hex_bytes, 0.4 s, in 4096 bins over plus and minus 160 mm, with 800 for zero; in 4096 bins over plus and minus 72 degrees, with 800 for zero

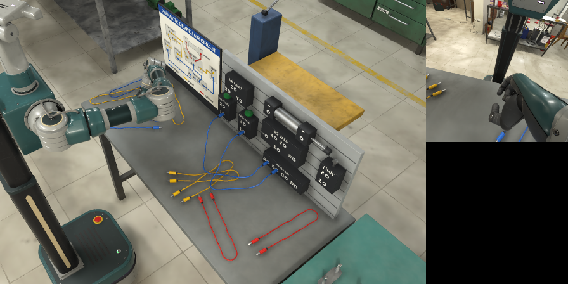R -271 1163 1163, 23 91 -35, -88 4 -48, 11, tips 17 29 106, 17 65 108, 7 44 74, -10 40 66, -22 39 60. Base. Camera 1277, 0 74 67, 100 0 0

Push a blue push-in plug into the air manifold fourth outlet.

6397997E39567EA50DE2F800800800800800800800800800800800800800800800800800800
